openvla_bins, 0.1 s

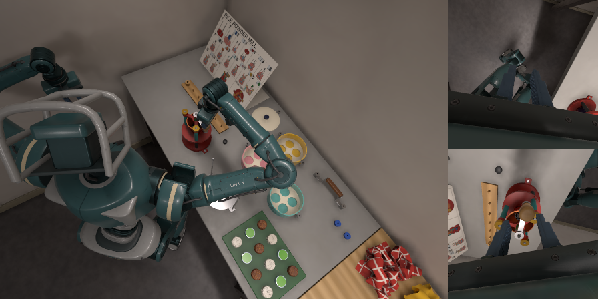R -62 -109 886, -17 30 94, -50 79 -35, 42. L -575 -185 907, -9 42 90, 84 -45 30, 25. Base. Camera 1020, 9 -43 -90

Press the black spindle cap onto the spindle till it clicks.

137 123 129 122 137 145 98 128 128 128 128 128 128 58 128 128 128
